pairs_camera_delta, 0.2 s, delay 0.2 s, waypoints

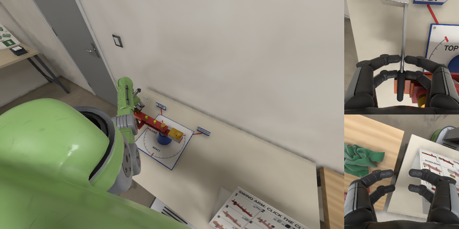R 651 564 329, 0 61 79, -97 -18 14, 28, tips 18 -22 130, 18 22 130, -18 22 130, -18 -22 130. L -257 -46 948, 8 51 86, 86 41 -32, 6, tips 17 12 130, 18 -10 130, -18 -14 129, -18 15 128. Base. Camera 847, 0 -61 -79

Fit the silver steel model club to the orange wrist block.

R: position x=+0 y=+0 z=+0 rotation rx=+0.0 ry=-0.1 rz=+0.1 grip=+1 thumb thumb_x=+0 thumb_y=+0 thumb_z=+0 index index_x=+0 index_y=+1 index_z=+0 middle middle_x=+0 middle_y=+0 middle_z=+0 ring ring_x=+0 ring_y=+0 ring_z=+0 | L: position x=+16 y=-23 z=-47 rotation rx=+0.1 ry=+4.5 rz=+8.2 grip=+34 thumb thumb_x=+1 thumb_y=+16 thumb_z=+2 index index_x=+0 index_y=-18 index_z=+0 middle middle_x=+0 middle_y=-15 middle_z=+1 ring ring_x=+0 ring_y=+17 ring_z=+1 | base forward=+0 left=+0 turn_left=+0.0
